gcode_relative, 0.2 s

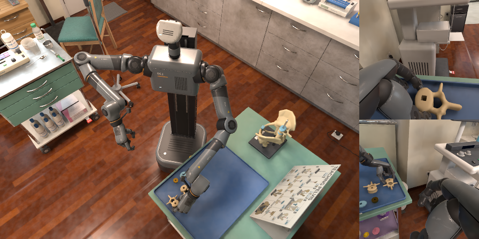R 484 -145 225, -12 45 -89, 99 15 -6, 28, tips 17 16 108, 27 77 109, 6 43 74, -13 40 67. L 705 132 22, -14 -45 -88, -99 14 9, 19, tips 16 -21 123, 26 -70 125, 6 -44 67, -13 -40 59. Base. Camera 1070 269 1389, -55 -14 -82, -20 98 -3

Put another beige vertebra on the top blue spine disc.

T1 G91 G1 X0.0 Y0.0 Z0.0 A0.0 B0.0 C0.0 S27.6
T2 G91 G1 X0.2 Y0.0 Z7.7 A0.0 B0.0 C0.0 S4.2
T2 M100 (middle) 0.0 0.0 -1.4
